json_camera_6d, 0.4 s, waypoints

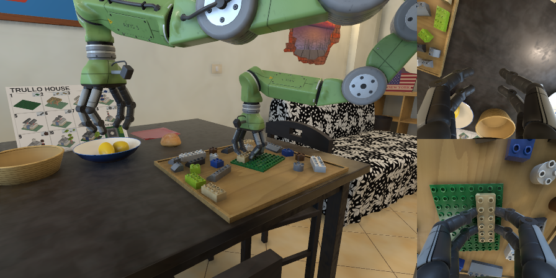R 142 53 848, -1 96 27, -76 -18 63, 24, tips 18 -21 145, 18 20 145, -18 19 145, -18 -21 144. L -236 -32 570, 0 96 26, -55 22 -81, 44, tips 18 30 147, 18 -30 146, -18 -30 146, -18 30 146. Base. Camera 303, -1 -97 -26
{"right": {"position": [0.142, 0.053, 0.848], "rotation": [-0.652, 0.193, -0.733, -0.758, -0.184, 0.626], "gripper": 0.024, "thumb": [0.018, -0.021, 0.145], "index": [0.018, 0.020, 0.145], "middle": [-0.018, 0.019, 0.145], "ring": [-0.018, -0.021, 0.144]}, "left": {"position": [-0.236, -0.032, 0.570], "rotation": [0.838, 0.141, -0.528, -0.546, 0.224, -0.807], "gripper": 0.044, "thumb": [0.018, 0.030, 0.147], "index": [0.018, -0.030, 0.146], "middle": [-0.018, -0.030, 0.146], "ring": [-0.018, 0.030, 0.146]}, "base": [0.000, 0.000, 0.000]}

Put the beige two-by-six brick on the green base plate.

{"right": {"position": [0.144, 0.061, 0.849], "rotation": [-0.651, 0.195, -0.734, -0.759, -0.173, 0.628], "gripper": 0.010, "thumb": [0.018, 0.013, 0.127], "index": [0.018, -0.025, 0.117], "middle": [-0.018, -0.025, 0.116], "ring": [-0.018, 0.025, 0.117]}, "left": {"position": [-0.238, -0.031, 0.572], "rotation": [0.838, 0.137, -0.529, -0.546, 0.223, -0.807], "gripper": 0.045, "thumb": [0.018, 0.030, 0.147], "index": [0.018, -0.030, 0.147], "middle": [-0.018, -0.030, 0.147], "ring": [-0.018, 0.030, 0.147]}, "base": [0.000, 0.000, 0.001]}
